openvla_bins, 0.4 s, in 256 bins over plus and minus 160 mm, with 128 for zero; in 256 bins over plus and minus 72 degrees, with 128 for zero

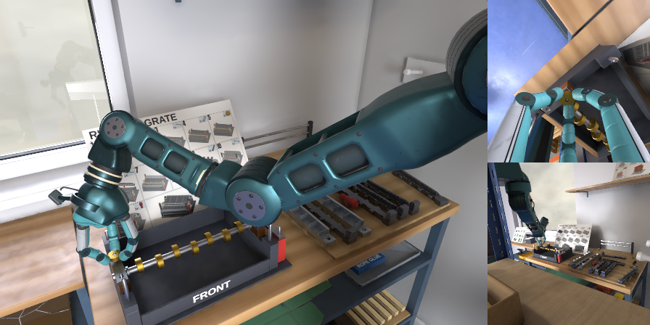R -253 176 648, 2 88 47, 66 -37 66, 18, tips 0 -19 152, 13 8 152, -15 9 152. Base. Camera 562, -1 -89 -46

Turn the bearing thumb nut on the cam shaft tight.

128 128 128 129 195 163 9 128 118 133 139 134 135 117 134 134 128 128 128
